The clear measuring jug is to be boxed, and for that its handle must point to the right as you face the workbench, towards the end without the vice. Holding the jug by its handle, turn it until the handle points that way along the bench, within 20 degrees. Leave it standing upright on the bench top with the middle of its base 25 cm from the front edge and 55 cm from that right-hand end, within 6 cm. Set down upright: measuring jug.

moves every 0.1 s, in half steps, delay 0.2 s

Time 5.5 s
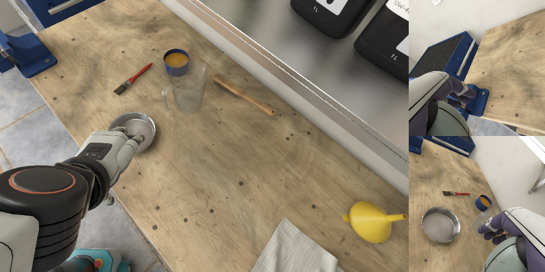C564 R463602282500600500504500600093t515490622i521603619m504605623r487605619l472601598e454493206 L368602339500600500497500400093t515510622i521397619m504395623r487394619l472398598e285569305

hold
R497504517501500497500t500504500i500497501m500496500r500496500l500498501
R493512544503500492500t500507500i500494502m500493500r500493500l500495503
R491522570504502489500t500510500i500491503m500490500r500490500l500493504 L500500500
R488526587507502487500t500511500i500490503m500489500r500490500l500494503
R485530595512504487500t500511500i500489502m500489500r500489500l501493503
R486532597514508488500t500511500i500489501m500489500r500489500l501492503e580606551
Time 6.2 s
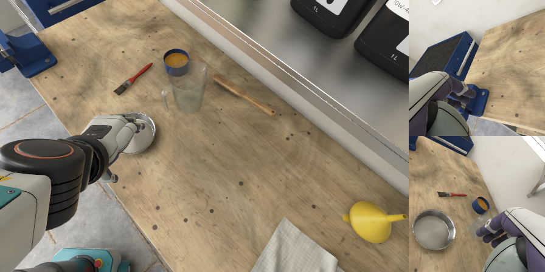C564 R461606296507600503504497600080t515500622i521595622m504595623r488595620l472595602e465502213 L368602339500600500497500400093t515510622i521397619m504395623r487394619l472398598e285569305

R488536596520510490500t500510500i500489501m500489500r500489500l501491503e576626549
R487538594526514494500t500507500i500490500m500489500r500489500l500490503e573656537
R492536578529516499500t500506500i500489500m500488500r500489500l500491502e556662523
R495528556529516503500t500505500i500490500m500488500r500489500l500491502
R497524542530516505500t500506500i500496500m500495500r500494500l500491501
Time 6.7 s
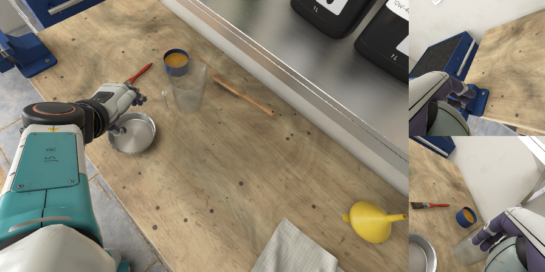C564 R458616322515597519514479597049t515514622i521578623m504578623r488578620l472582606e484538224 L368602339500600500497500400093t515510622i521397619m504395623r487394619l472398598e285570305

R498524532528518506500t500507500i500495500m500496500r500495500l500493501e505698470
R500524527527520509500t500508500
R498522523528522511500t500499499m500497499
R498522519529522512500t501511497i500491499m500495499
R500522513527522513500t500502500i499500500m500499500
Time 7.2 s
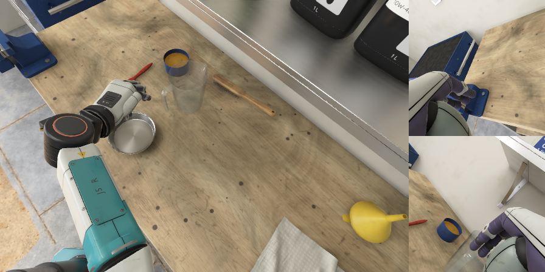C564 R458622331514591539531459586032t515523622i521570623m504570623r488570620l472572608e486576220 L368602339500600500497500400093t515510622i521397619m504395623r487394619l472398598e285569305

R502520508527522513500t500507499i500498500m500499500
R501518506525522514500t499499501i500504500m500502500
R500518504525522514500m500502500
R502516504525524514500t500498501
R503516501523524515500
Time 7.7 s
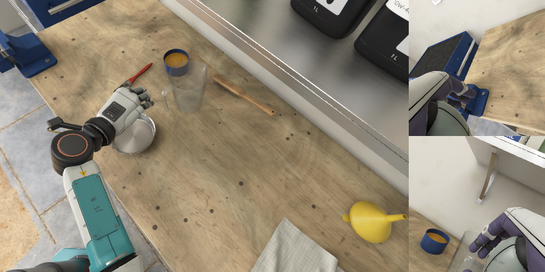C564 R458627335513581558554445564026t515527621i521568623m504568622r488570620l472572608e476603217 L368602339500600500497500400093t515510622i521397619m504395623r487394619l472398598e285569305

R503514501523524515500e448562495
R502514499523524515500e447556498
R502514499523524515500e444554499
R502514499523524515500e440552501
R502512499523524515500e440548506
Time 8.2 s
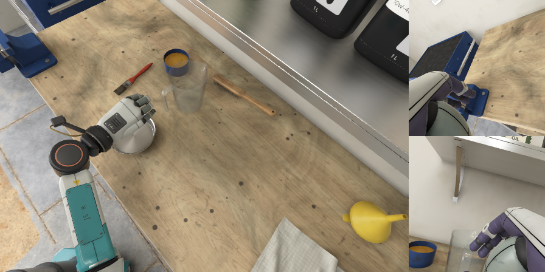C564 R459631336517568571574443537029t515526622i521569623m504570623r488570620l472572608e461622215 L368602339500600500497500400093t515510622i521397619m504395623r487394619l472398598e285569305

R502512499524524517500e442542509
R502512499522526516500
R504512498522526516500
R502510499522526516500
R502510499522526516500
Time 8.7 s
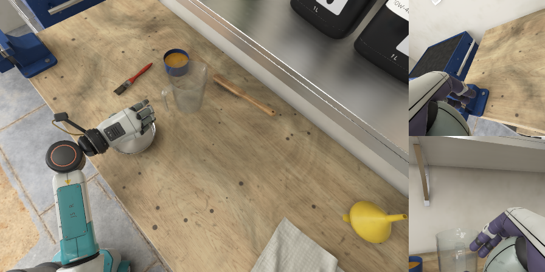C564 R460635336527553580588452502029t515526622i521569623m504570623r488570620l472572608e442636218 L368602339500600500497500400093t515510622i521397619m504395623r487394619l472398598e285569305

R502512499522526516500
R503510501520526517500
R503510501520526517500e457512531
R504510503520526517500
R504510503519526515500
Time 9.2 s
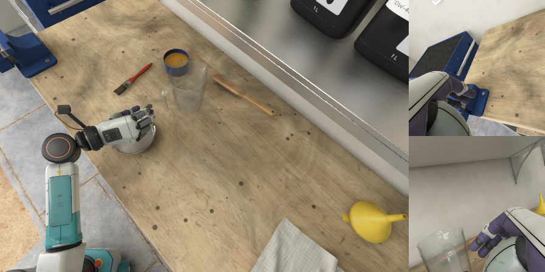C564 R462637336540542581591469471029t515526622i521569623m504570623r488570620l472572608e427642225 L368602339500600500497500400093t515510622i521397619m504395623r487394619l472398598e285569305

R502510504519526515500e470502538
R501510506519524515500e479498538
R503508505516522514500e489496535
R504506504513518512500e502494530
R503504505509514509500
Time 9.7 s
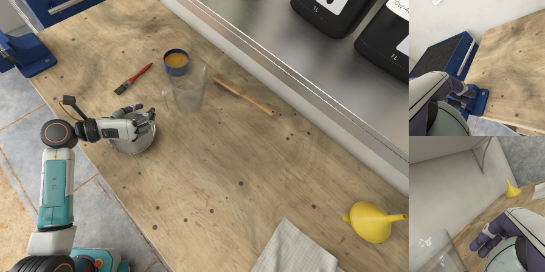C564 R463640337553535577584490447029t515526622i521569623m504570623r488570620l472572608e420642234 L368602339500600500497500400093t515510622i521397619m504395623r487394619l472398598e285569305

R501502502505508506500
hold
hold
R500500500
hold
R500498500 L499498498
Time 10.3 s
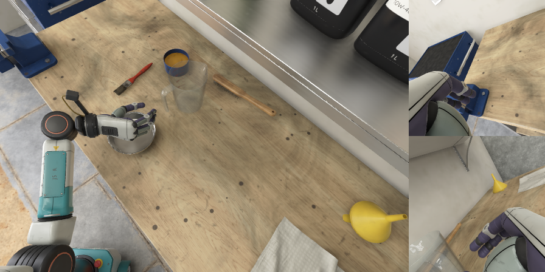C564 R463641338557533575581496441029t515526622i521569623m504570623r488570620l472572608e419642238 L368602339500600500497500400093t515510622i521397619m504395623r487394619l472398598e285569305

Re506510504 Le501504502
Re507522505 L500496500e502510504
R500498500e504528507 Le504514504
Re503530510 L500496500e504514504
Re503534510 Le504516504
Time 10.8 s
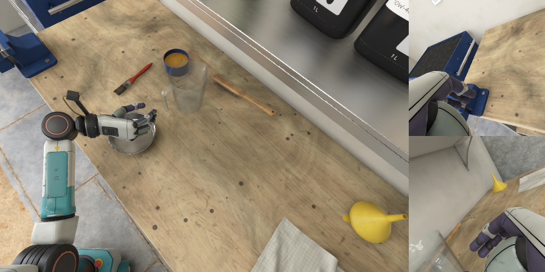C564 R463641338557534575581496441029t515526622i521569623m504570623r488570620l472572608e420644238 L368602339500600500497500400093t515510622i521397619m504395623r487394619l472398598e285571305

Re503534510 Le504518504
Re503530510 L500498500e504516504
Re503526510 Le504514504
Re502520508 L500500500e504510503
R500500500 L502500499e501506502
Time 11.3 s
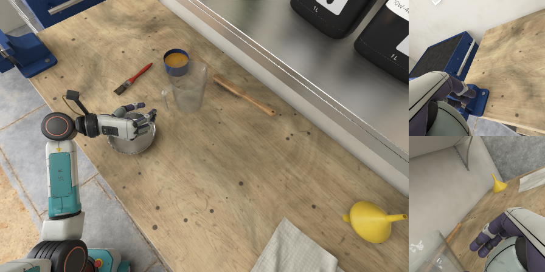C564 R463641338557534575581496441029t515526622i521569623m504570623r488570620l472572608e421654241 L367602339500600500497500400093t515510622i521397619m504395623r487394619l472398598e287576306

hold
hold
R503500501
R512508514498504501500
R523514528497506504500
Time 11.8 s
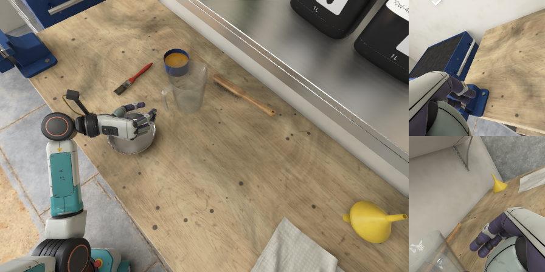C564 R464641338557534575581496441029t515526622i521569623m504570623r488570620l472572608e421656242 L368602339500600500497500400093t515510622i521397619m504395623r487394619l472398598e287576306

R528516537498506505500
R527516536499506507500
R524514530498506505500
R521514528498504505500
R518510522500504504500
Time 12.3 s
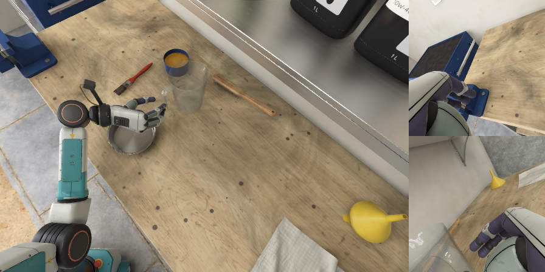C564 R471645347560537571577498436029t515526622i521569623m504570623r488570620l472572608e421652252 L368602339500600500497500400093t515510622i521397619m504395623r487394619l472398598e287577307

R514506515
R508504507498502501500
hold
R500500500500500500500
hold
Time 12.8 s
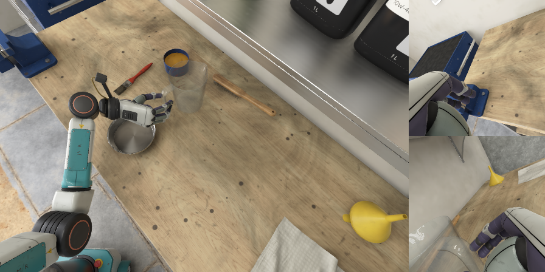C564 R474647351560539570576500435029t515526622i521569623m504570623r488570620l472572608e421650256 L368602339500600500497500400093t515510622i521397619m504395623r487394619l472398598e287577306

R503498496
R514498484
R528500472501504502500e520506478
R546500463501506502500e528504477
R556498460500508500500
R545498470500516500500
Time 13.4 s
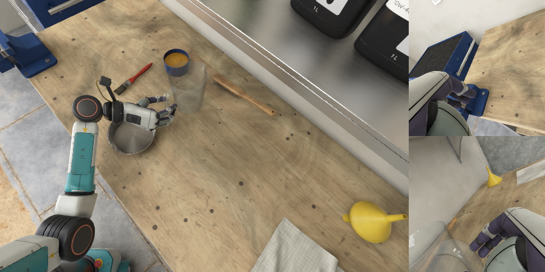C564 R480647346562539568574500433029t515525622i521569623m504570623r488570620l472572608e425651252 L368602339500600500497500400093t515510622i521397619m504395623r487394619l472398598e287577307

R525500483500526500500
R504500494500532500500
R490498498500532500500
R485498501500532500500
R486500503500534500500
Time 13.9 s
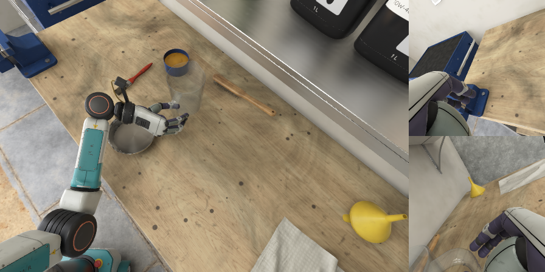C564 R486647341576539552556500417029t515525622i521569623m504570623r488570620l472572608e423648259 L368602339500600500497500400093t515510622i521397619m504395623r487394619l472398598e287577307

R485500505500532500500
R488498506500530500500
R489498505500526500500
R491498505500522500500
R492500502500516500500
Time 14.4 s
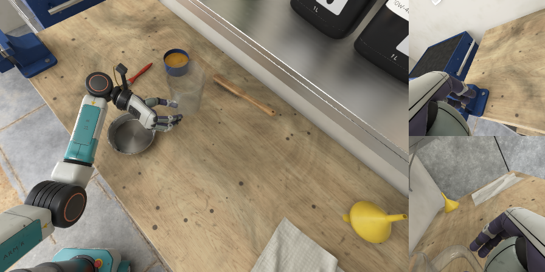C564 R483647341587539530532500405029t515525622i521569623m504570623r488570620l472572608e418641272 L368602339500600500497500400093t515510622i521397619m504395623r487394619l472398598e287577307

R496500500500512500500
R498500501
R500498500501502502500
hold
hold
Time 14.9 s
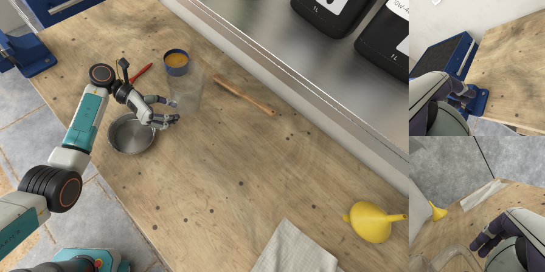C564 R482647341590539519521500402029t515525622i521569623m504570623r488570620l472572608e417635279 L368602339500600500497500400093t515510622i521397619m504395623r487394619l472398598e287577307

R500500500t500502500i500501500m500499500r500497500
Rt500506500i500497500m500496500r500494500l500496500
Ri500497500r500494500
Rt500505500m500496500r500494500
Rt500505500i500497500m500496500r500494500l500497500
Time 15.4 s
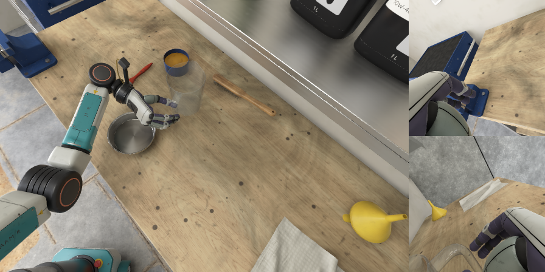C564 R482647341590539519521501402022t515530622i521567623m504567623r488565620l472569608e417634279 L368602339500600500497500400093t515510622i521397619m504395623r487394619l472398598e287577307

Rt500504500i500497500m500496500r500494500l500495500
Rt500504500i500497500m500496500r500494500
Rt500504500i500497500m500496500r500494500l500494500
Rt500504500i500497500m500496501r500494500l500494500
Rt500500499i500497499m500496500l500494499
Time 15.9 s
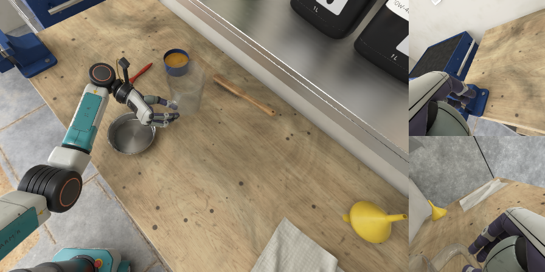C564 R482647341590539519521501402012t515535622i521563623m504561623r488556620l472563608e417634279 L368602339500600500497500400093t515510622i521397619m504395623r487394619l472398598e287577307

Ri500496499m500495500l501493499
Rt500508497i500498500m500499499r500503499l501499500
Rt502520493i500494499m500498498
Rt503529487i499489497m500495497
Rt503527486i499486496m501492496
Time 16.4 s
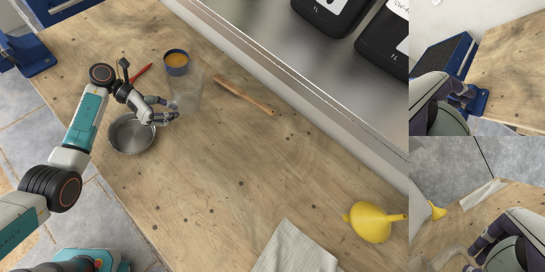C564 R482647341590539519521501402008t515537622i521561623m504559623r488554619l473557607e417634279 L368602339500600500497500400093t515510622i521397619m504395623r487394619l472398598e287577307

Rt503525487i499484495m501489496l500499500
R499496498r500499500
R499490498t503523488i499483495m500488495r501496499
R499480498i499484495
R500470500
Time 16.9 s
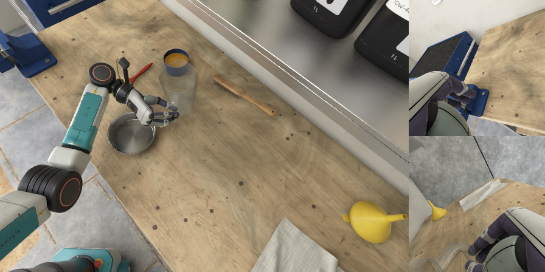C564 R482646341590539519521500402005t515540621i521561622m504560624r487556619l473557607e417635279 L368602339500600500497500400093t515510622i521397619m504395623r487394619l472398598e287577307

R500464500
R500464500t506526487i500488496r500495498
R499470498
R499482498
hold
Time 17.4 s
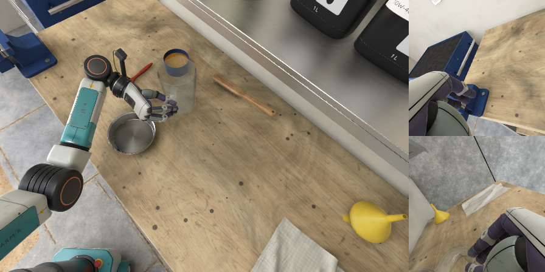C564 R482638341590540519521500402005t514539621i520559622m504559623r487556619l473557607e417634280 L368602339500600500497500400093t515510622i521397619m504395623r487394619l472398598e287577307

hold
R500498500
R503498496
R512498483502494499500t507526487
R525498465502488499500
R538498447500482500500
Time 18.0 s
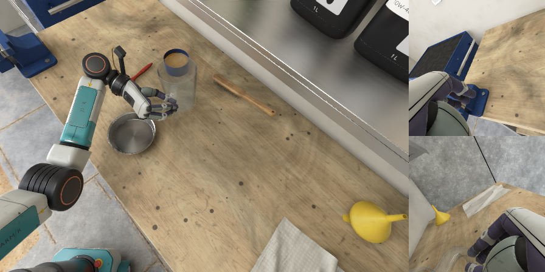C564 R482638341590539519521500402005t514539621i521558622m504559623r487556619l473557607e418634280 L368602339500600500497500400093t515510622i521397619m504395623r487394619l472398598e287577307

R547498438500476500500
R554500425502472499500e523558403
R561498417502470499500
R563496412502470499500
R564496414501468497500
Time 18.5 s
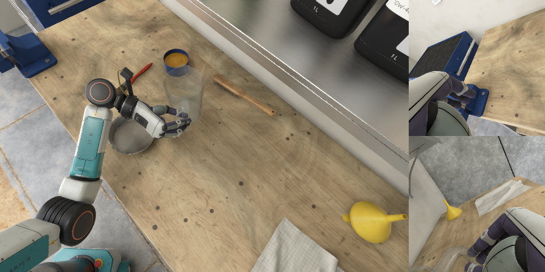C564 R493638327584540536539501408005t514539621i521558622m504559623r487555619l473557607e424648260 L368602339500600500497500400093t515510622i521397619m504395623r487394619l472398598e287577307

R561496417499470498500
R559496423500472500500e541506385
R555498427502474499500e539496391
R551498432502474499500
R549496437500476500500t508526487i500489496m501489494 L499498498
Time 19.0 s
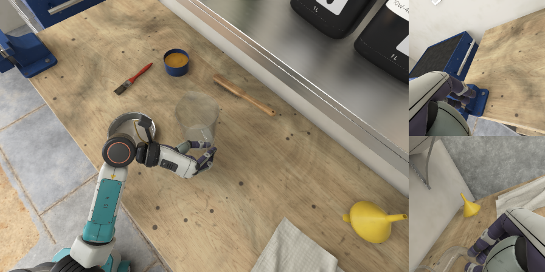C564 R511638304569539561567500426005t514538621i521558622m504559623r487555619l473557607e436654221 L368602339500600500497500400093t515510622i521397619m504395623r487394619l472398598e287577307

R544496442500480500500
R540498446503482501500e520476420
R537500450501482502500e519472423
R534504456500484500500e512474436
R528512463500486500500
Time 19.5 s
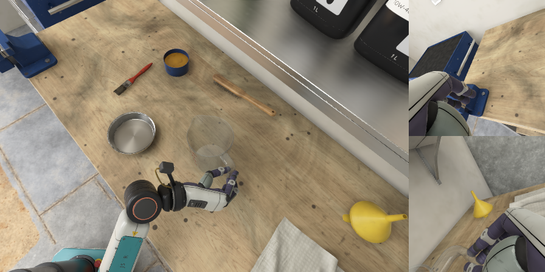C564 R523637288554539575581500441005t515538622i521558622m504558623r487554619l473557607e442648197 L368602339500600500497500400093t515510622i521397619m504395623r487394619l472398598e287577307

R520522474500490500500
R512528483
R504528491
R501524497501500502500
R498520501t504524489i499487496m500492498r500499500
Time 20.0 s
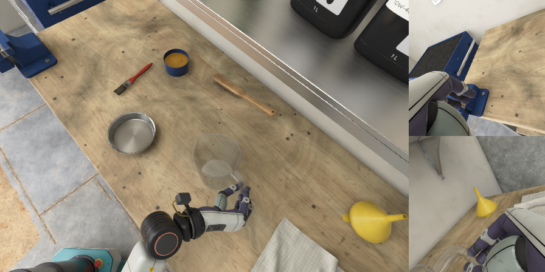C564 R529642281546539579586499450005t515538622i521558622m504558622r487554619l473557607e442646189 L368602339500600500497500400093t515510622i521397619m504395623r487394619l472398598e287577306

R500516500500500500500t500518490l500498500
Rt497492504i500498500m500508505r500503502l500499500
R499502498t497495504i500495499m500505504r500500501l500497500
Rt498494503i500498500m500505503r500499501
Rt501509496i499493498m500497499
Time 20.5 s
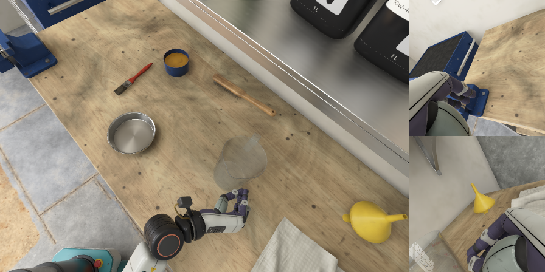C564 R529647281546539579586500450000t517548619i521557622m504550620r488553619l473556607e439647190 L368602339500600500497500400093t515510622i521397619m504395623r487394619l472398598e287577306

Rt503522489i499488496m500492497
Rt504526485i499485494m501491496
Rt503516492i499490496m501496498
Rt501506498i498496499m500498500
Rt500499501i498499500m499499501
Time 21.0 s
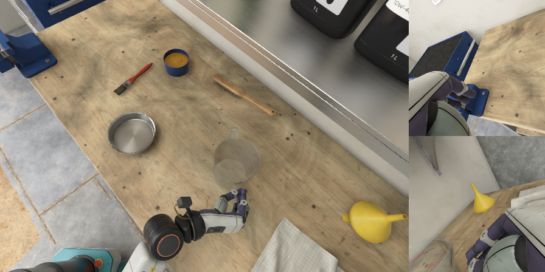C564 R529647280546539579586500450000t515548620i523553621m504551622r488552620l473554607e439647190 L368602339500600500497500400093t515510622i521397619m504395623r487394619l472398598e287577306

Rm499499500
R490498494502504499500t500500499i500498499m500500499r500501500l500501500
R472498485506510495500t500493500i500504501m500507500r500507500l500505501
R453500483509516491500t500486501i500510502m500510501r500511500l498512501
R439500486512522492500t500484501i500512502m500512500r500513500l500510501e421538525
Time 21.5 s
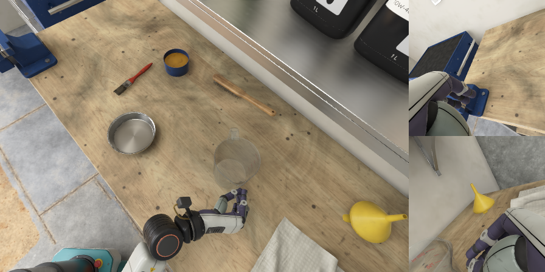C564 R528647280547539579586500449000t515545621i522555621m503552623r488552620l473554607e438648190 L368602339500600500497500400093t515510622i521397619m504395623r487394619l472398598e287577306

R432496499512528492500m500509500l501507500e436530528
R429494518511530495500t500495500l501505500e457522540
R430490535510532497500l500505500e479518556
R438488550510534497500i499499500l500503500e500516574
R447488563506534499500l500502500e514512594
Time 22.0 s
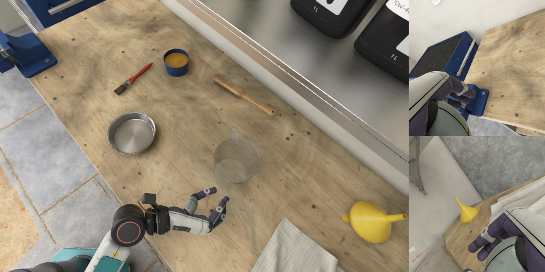C564 R510646279568527568570501429023t514529622i522567623m504566623r488566620l473567608e420657200 L368602339500600500497500400093t515510622i521397619m504395623r487394619l472398598e287576306

R454488573504534503500l500500499e513506614
R464486579503534505500e508498631
R475486582503534505500l500499500e499488640
R486488583499534507500e494476642
R494490581497532508500e496462639
